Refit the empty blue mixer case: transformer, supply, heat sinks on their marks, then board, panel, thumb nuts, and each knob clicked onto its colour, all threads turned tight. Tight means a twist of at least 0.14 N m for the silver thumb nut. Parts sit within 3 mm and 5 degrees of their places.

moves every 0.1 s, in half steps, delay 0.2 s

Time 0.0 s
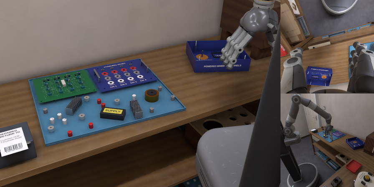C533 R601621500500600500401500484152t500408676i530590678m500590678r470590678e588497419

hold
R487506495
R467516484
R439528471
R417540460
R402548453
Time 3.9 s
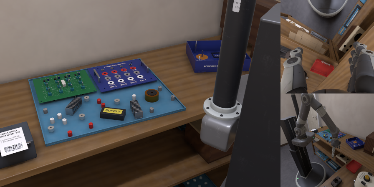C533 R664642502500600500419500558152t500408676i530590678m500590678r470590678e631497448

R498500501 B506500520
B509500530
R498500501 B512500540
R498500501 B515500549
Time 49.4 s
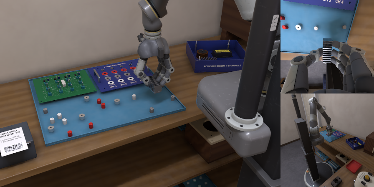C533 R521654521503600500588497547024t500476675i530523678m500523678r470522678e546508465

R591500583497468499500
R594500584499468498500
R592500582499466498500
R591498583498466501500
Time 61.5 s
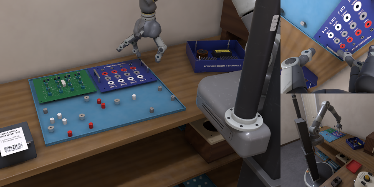C533 R510655572500600508410496544069t500450676i530625657m500542678r470623658e555521505

R378506460502464499500t500501500i500501499m500505501
R378506460501464502500t500500501m500511502r500503497
R379506461501464502500t500501500i500502498
R378506462503464501500t500501500
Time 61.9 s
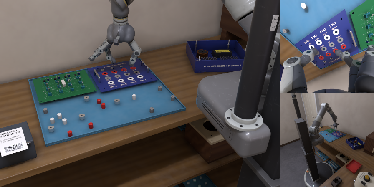C533 R483657562499600509402497517060t500455676i530623659m500538678r470620661e543528503

R376508461503466501500
R376508461502466503500r500504496
R379506461502464503500i500503497r500504496
R385506462503466501500
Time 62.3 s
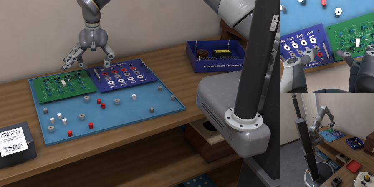C533 R455658554496599510401497490062t500456676i530623659m500541678r470622660e531538501

R394506466503468501500r500503497
R417512474502476503500
R452520487502486503500
R481518496501494502500
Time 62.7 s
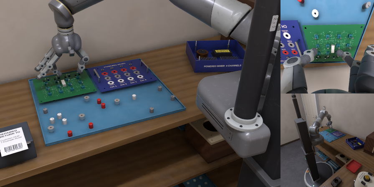C533 R430660546494599510406498465062t500456676i530622659m500541678r470621660e519555498

R494508499r500503497
hold
hold
Rr500503497
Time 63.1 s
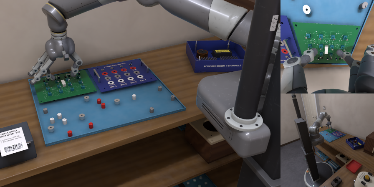C533 R426663544493599510408497461062t500456676i530622659m500541678r470620661e515562497

hold
Rr500503497
Rr500503497
Rr500506495
R499510503
R498526508r500505496
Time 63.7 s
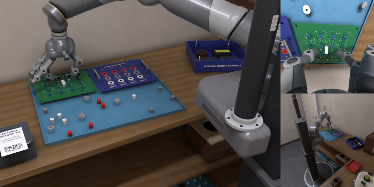C533 R426663545493599510408497461062t500456676i530622659m500541678r470618663e515562497

R497538509499500503500t500502500i500502498m500496500r500503497
R497536507t500510498i500499500m500486497r500499501
R499522503t500504499i500502498m500495499r500501499
R500508500t500501500i500505496m500503500r500501499
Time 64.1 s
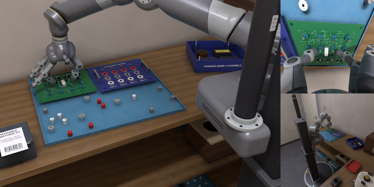C533 R425669546492599510408496461059t500457676i530622660m500539678r470623658e515565498

Rt500498501i500505496m500507502
R500500500t500498501i500504496m500505501r500502498
Rt500504501m500496501
Rt500505500m500495500
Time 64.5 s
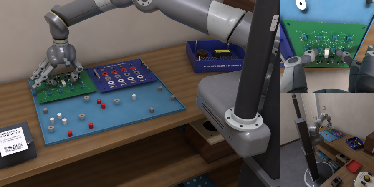C533 R425671546491599510408496461056t500459676i530624658m500539678r470622659e514567499

Rt500505500m500495500
Rt500499500m500494500
Rt500506499m500491498r500502498
Rt500519495i500501499m500472491r500499501
Rt500532489i500497502m500457481r500496504
Rt500535486i500494505m500452476r500492506
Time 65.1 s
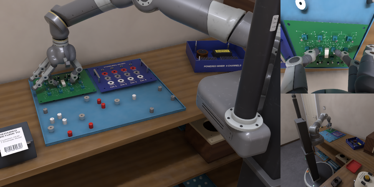C533 R425671546491599510408496461049t500462676i530620661m500534678r470622659e514567499

Rt500535486i500494505m500450475r500491507
Ri500496503m500450476r500492506
Rt500534487i500496503r500492505
hold
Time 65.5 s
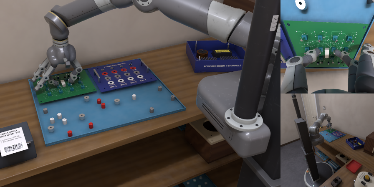C533 R425671546491599510408496461045t500465675i530613667m500533678r470614665e514567499

Rr500495503
Ri500498501r500493504
hold
R502496499
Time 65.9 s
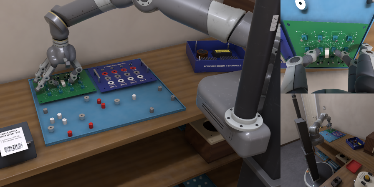C533 R425671546491599510408496461044t500465675i530609670m500533678r470606671e514567499

Ri500497502r500497501
hold
Ri500497502r500497501
Ri500499500r500496501
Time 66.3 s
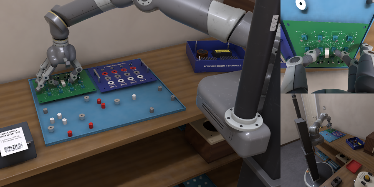C533 R425671546491599510408496461044t500465675i530607671m500533678r470600674e514567499

R501494502
R504472502i500499500r500498501
R509448503i500496502
R530430511
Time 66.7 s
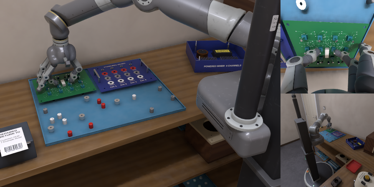C533 R426670546492599510408496461044t500465675i530604672m500533678r470595676e514567499

R553426522500502500500i500495502
R576444530499504498500
R591470535499506498500i500497501
R596488538500506500500i500496501
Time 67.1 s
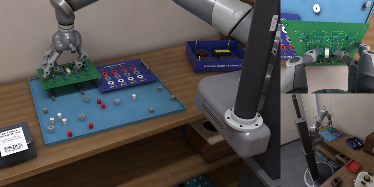C533 R434656550491599510407496462044t500465675i530599675m500533678r470595676e520554500

R599494539500506500500
R599496539499506498500
R599498539499506498500
R599498539499506498500
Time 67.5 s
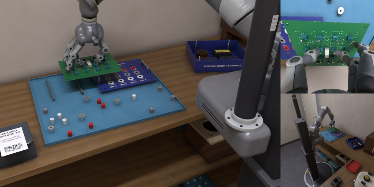C533 R456653558491599510406495467044t500465675i530594676m500533678r470595676e533539503

R599496539499506498500
R599496539502506499500
R599496539502504499500
R599496539499506498500
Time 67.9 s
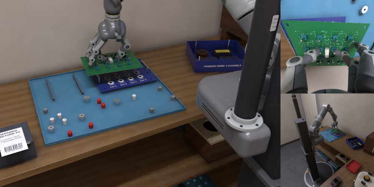C533 R478653567492599510404496471044t500465675i530594676m500533678r470595676e545530507

R600496541499506498500
R599498542499506498500
R598496540500506500500
R599496539500506500500e543484507
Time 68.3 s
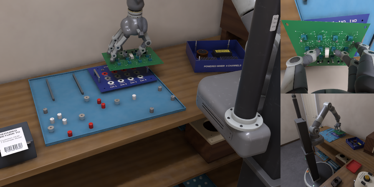C533 R500653576493599511403496474044t500465675i530594676m500533678r470595676e557525510

R601498538499506498500
R596496538501506497500
R598498540502506499500
R599496539500504500500
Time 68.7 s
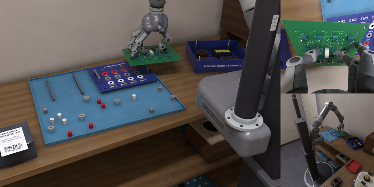C533 R522652584494599511402496479044t500465675i530594676m500533678r470595676e567522512

R599496539500504500500
R599496539500506500500
R599498539500506500500
R599498539500506500500
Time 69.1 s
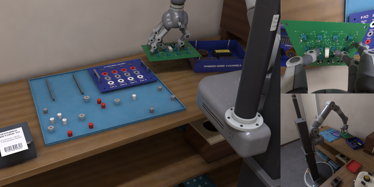C533 R544652593494599511402496483044t500465675i530594676m500533678r470595676e578521515

R598498540502506499500
R596496538502506499500
R598496537500506500500
R600496541500506500500
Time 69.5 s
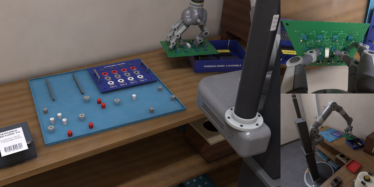C533 R566652602495599512401496487044t500465675i530594676m500533678r470595676e589522518

R599498539500506500500
R594498538502504499500
R586498533502504499500
R560502524
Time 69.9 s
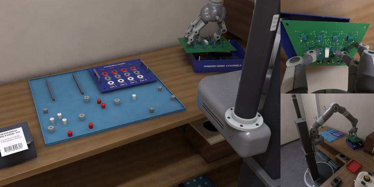C533 R588651611495599511400496491044t500465675i530594676m500533678r470595676e599526522

R533506514500502500500
R513504505
R506500501502502499500
R503500501
